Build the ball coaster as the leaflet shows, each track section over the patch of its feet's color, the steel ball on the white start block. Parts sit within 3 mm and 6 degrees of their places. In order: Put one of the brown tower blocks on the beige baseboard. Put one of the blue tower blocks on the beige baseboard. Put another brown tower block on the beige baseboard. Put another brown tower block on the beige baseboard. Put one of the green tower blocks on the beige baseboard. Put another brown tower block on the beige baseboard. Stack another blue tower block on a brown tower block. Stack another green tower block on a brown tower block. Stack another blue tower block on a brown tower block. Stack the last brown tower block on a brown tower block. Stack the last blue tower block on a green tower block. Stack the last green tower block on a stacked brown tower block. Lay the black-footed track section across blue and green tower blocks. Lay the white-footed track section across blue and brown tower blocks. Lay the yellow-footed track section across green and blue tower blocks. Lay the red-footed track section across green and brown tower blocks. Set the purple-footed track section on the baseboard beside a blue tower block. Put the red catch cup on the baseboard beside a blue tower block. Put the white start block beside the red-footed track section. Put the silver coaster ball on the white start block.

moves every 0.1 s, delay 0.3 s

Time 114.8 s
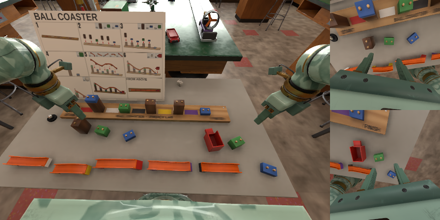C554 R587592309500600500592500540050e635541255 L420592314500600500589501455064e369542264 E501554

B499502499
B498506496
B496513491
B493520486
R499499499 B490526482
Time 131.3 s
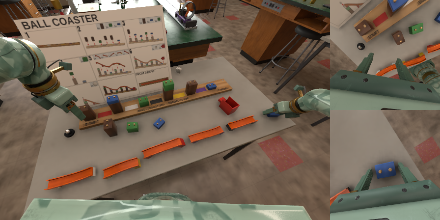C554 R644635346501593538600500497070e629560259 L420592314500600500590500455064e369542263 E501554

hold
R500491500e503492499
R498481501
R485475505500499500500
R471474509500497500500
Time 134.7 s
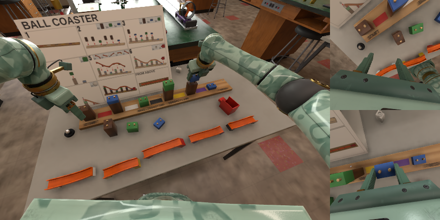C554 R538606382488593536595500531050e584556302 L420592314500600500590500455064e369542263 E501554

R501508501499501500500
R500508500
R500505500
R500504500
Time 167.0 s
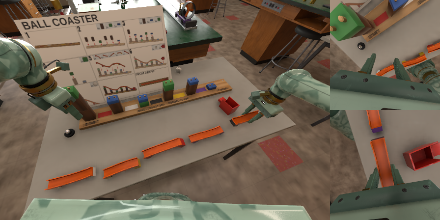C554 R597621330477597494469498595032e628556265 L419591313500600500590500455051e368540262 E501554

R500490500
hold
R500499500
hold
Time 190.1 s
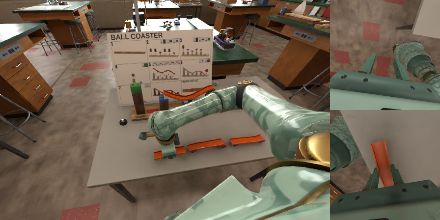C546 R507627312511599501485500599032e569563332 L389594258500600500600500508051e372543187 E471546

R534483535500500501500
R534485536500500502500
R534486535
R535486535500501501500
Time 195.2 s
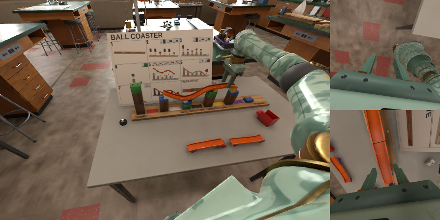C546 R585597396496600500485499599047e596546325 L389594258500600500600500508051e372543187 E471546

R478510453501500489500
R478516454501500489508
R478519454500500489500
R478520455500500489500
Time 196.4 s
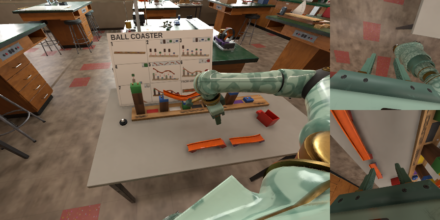C546 R558609341542590507485499599055e605546318 L389594258500600500600500508051e372543188 E471546

R489523478500500494500
R496520490
R500512496
R500503499500500500500
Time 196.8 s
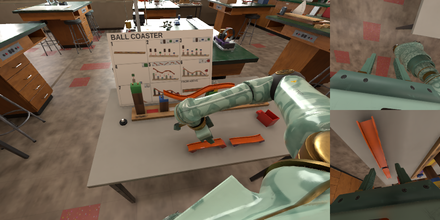C546 R550620325556583509485499599055e589553328 L389594258500600500600500508051e372543188 E471546

hold
hold
hold
hold
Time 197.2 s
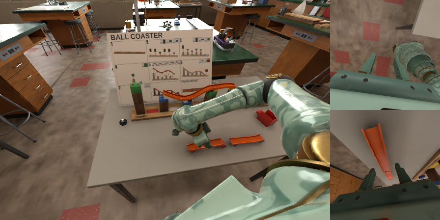C546 R549624323557582509485500599055e586556328 L389594258500600500600500508051e372543188 E471546

R500505498
R500511497
R500516498499500501500
R500518499
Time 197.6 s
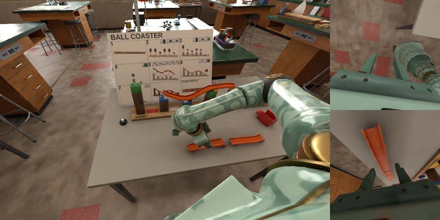C546 R549624323556582509485500599055e586556328 L389594258500600500600500508051e372543188 E471546

R500516499
R500511499
R500506499
hold
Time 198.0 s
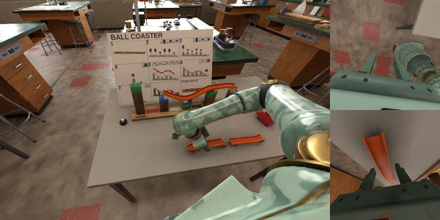C546 R549631323556582508486501599055e585561327 L389594258500600500600500508051e372543187 E471546

hold
R500499500500500500464
hold
hold
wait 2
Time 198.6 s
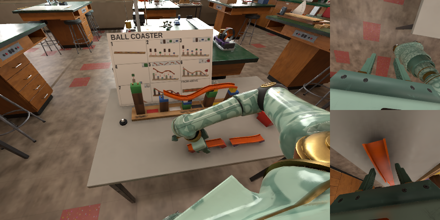C546 R549634323556583508486501599055e585563327 L389594258500600500600500508051e372543188 E471546

hold
hold
hold
R500491500
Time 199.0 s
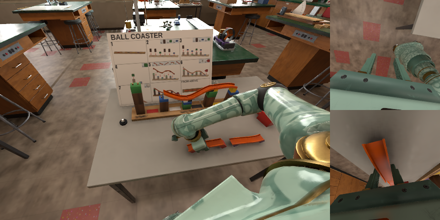C546 R549634322556583508486501599032e585563327 L389594258500600500600500508051e372543188 E471546

R499482501500500501500
R494471505500500502500
R487463510499500504500
R479462517499500507500
R472465523499500509500
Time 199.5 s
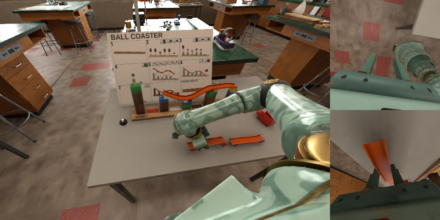C546 R548628323555583508485501599032e586560327 L389594258500600500600500508051e372543187 E471546

R468469526498501509500e490488507
R466472528498500510500e487493506
R465474529499500510500e486495506
R464475529500500510500e483494507
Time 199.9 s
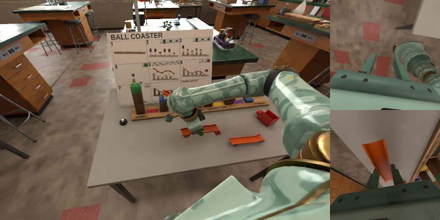C546 R538612331545589506485500599032e585551330 L389594258500600500600500508051e372543188 E471546

R464475529499500511500e481495507
R464475529499500511500
R464475530499500510500
R464475529500500510500
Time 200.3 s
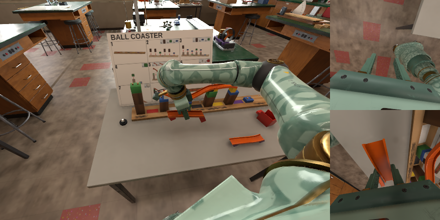C546 R522601344531595504485501599032e578547333 L389594258500600500600500508051e372543188 E471546

R464475529500500511500
R464475529499500511500
R464474529499500511500
R463475530500500510500
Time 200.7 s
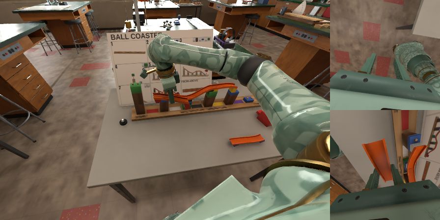C546 R506589357515599501485501599032e567545336 L389594258500600500600500508051e372543187 E471546

R462479531500500510500
R463485531500500510500
R471505524501500508500
R480523516501500505500
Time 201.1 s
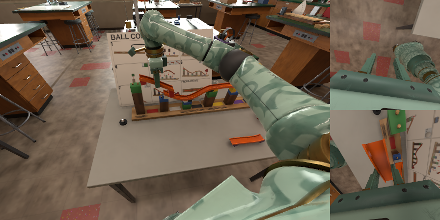C546 R490578371500600498485502599032e553542337 L389594258500600500600500508051e372543187 E471546

R491527509
R498521503
R501512500
hold
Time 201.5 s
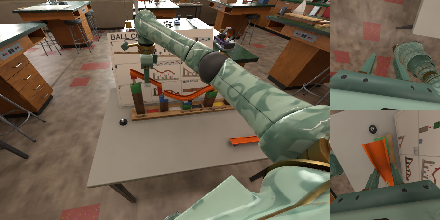C546 R478582380489599497484502599032e537542335 L389594258500600500600500508051e372543187 E471546

hold
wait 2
R504502500
R508504501501500501500
R508504501
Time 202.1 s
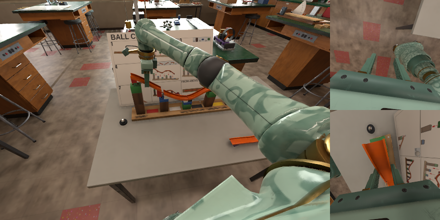C546 R478587381489599498485500599032e537546335 L389594258500600500600500508051e372543187 E471546

R506502500
R503503499
R501504500
R501505500
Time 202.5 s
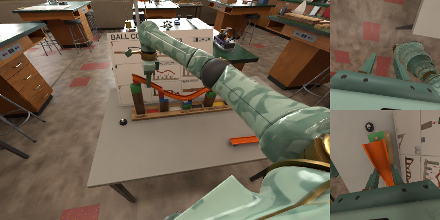C546 R480588381489599499485499599032e540547335 L389594258500600500600500508051e372543187 E471546

R500505499
R500505500
R500504500500501500500
hold
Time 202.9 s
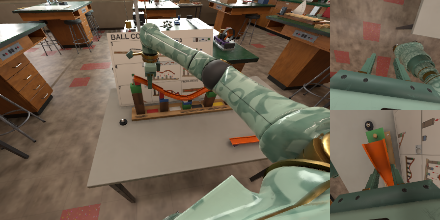C546 R481590381489599499485500599032e541549335 L389594258500600500600500508051e372543187 E471546

hold
hold
R500502500500500500515
R500501500
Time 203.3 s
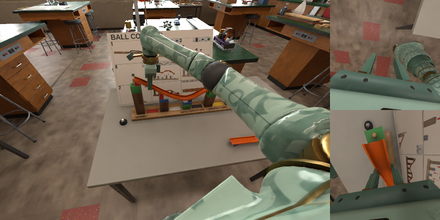C546 R481591381488599499486500599032e541549335 L389594258500600500600500508051e372543188 E471546

hold
R501499499
hold
hold
hold
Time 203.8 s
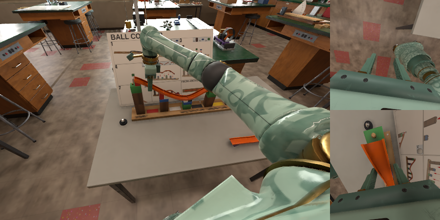C546 R481592381488599499486500599047e541550335 L389594258500600500600500508051e372543187 E471546

R500492500
R500484500
R500475499
R500469499
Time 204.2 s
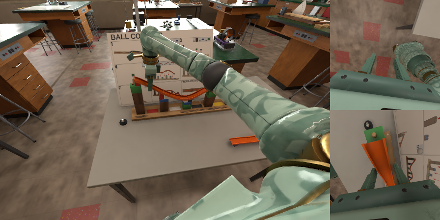C546 R481592381488599499486500599047e541550335 L389594258500600500600500508051e372543187 E471546

R500473500
R500481500
R501490500
hold
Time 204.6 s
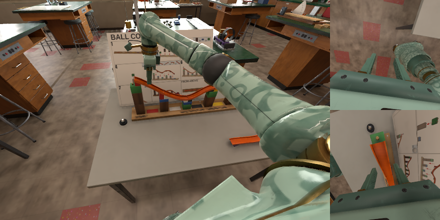C546 R481580381488599499486499599047e541544336 L389594258500600500600500508051e372543187 E471546

hold
R500500499
hold
B499497500
B497491500
B494485500
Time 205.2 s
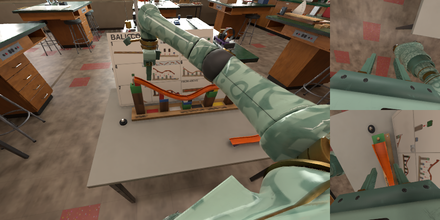C546 R481577381488599499485500599047e540541336 L389594258500600500600500508051e372543187 E471546

B492479499
B491474499
B489468500
B486463499
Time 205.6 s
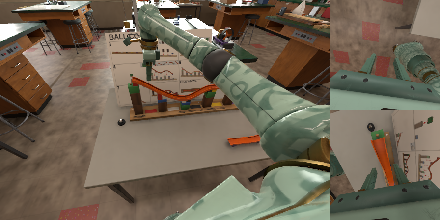C546 R481577381489599499485500599047e540541336 L389594258500600500600500508051e372543187 E471546

B484459499
B484455499
B483452499
B481450499
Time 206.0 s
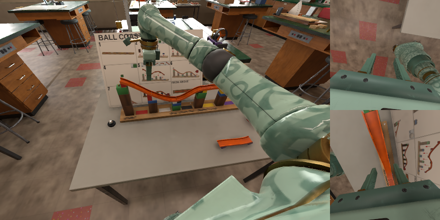C546 R481577381489599499485500599047e540541336 L389594258500600500600500508051e372543187 E471546

B481448499
B481447499
B480447499
B480447499
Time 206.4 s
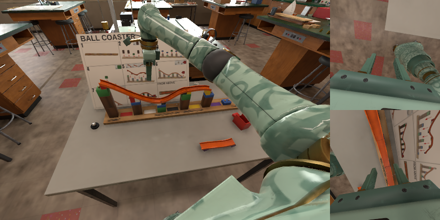C546 R481577381488599498485500599047e540541336 L389594258500600500600500508051e372543187 E471546

B481448498
B482450498
B483452499
B484456499
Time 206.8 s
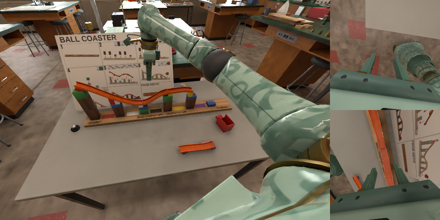C546 R481577381488599499485500599047e540541336 L389594258500600500600500508051e372543187 E471546

B485460499
B486464500
B489469500
B491475499
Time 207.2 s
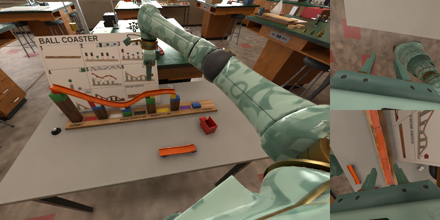C546 R481577381488599499485500599047e539541336 L389594258500600500600500508051e372543187 E471546

B493480499
B495486500
B497493500
hold
